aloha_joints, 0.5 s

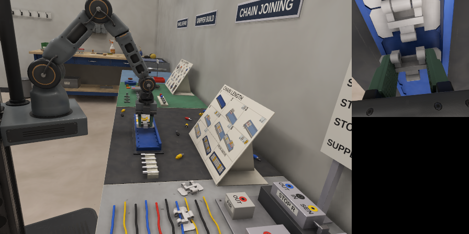R joints 16 33 119 -1 29 -85, 437 -109 64, 0 -1 -100, 94 -35 0, 42. Torso joints 581. Base. Camera 7 -1018 456, 52 79 -33, 85 -52 8
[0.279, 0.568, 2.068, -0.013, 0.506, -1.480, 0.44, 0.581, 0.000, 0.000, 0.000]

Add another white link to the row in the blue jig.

[0.287, 0.613, 2.051, 0.027, 0.472, -1.525, 0.34, 0.581, 0.000, 0.000, 0.000]
